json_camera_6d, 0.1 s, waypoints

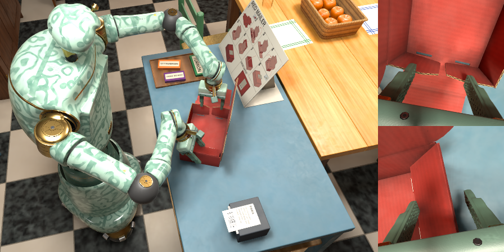R 42 105 1338, 50 58 64, -22 80 -56, 70. L 97 -90 1448, 2 59 81, -98 -16 14, 74. Base. Camera 1213, -1 -58 -82
{"right": {"position": [0.042, 0.105, 1.338], "rotation": [0.837, -0.142, -0.528, -0.218, 0.799, -0.561], "gripper": 0.070}, "left": {"position": [0.097, -0.090, 1.448], "rotation": [-0.214, 0.794, -0.569, -0.977, -0.164, 0.139], "gripper": 0.074}, "base": [0.000, 0.000, 0.000]}

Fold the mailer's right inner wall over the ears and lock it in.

{"right": {"position": [0.043, 0.117, 1.345], "rotation": [0.839, -0.142, -0.525, -0.216, 0.798, -0.562], "gripper": 0.070}, "left": {"position": [0.097, -0.084, 1.459], "rotation": [-0.212, 0.797, -0.565, -0.977, -0.166, 0.133], "gripper": 0.076}, "base": [0.000, 0.000, 0.000]}
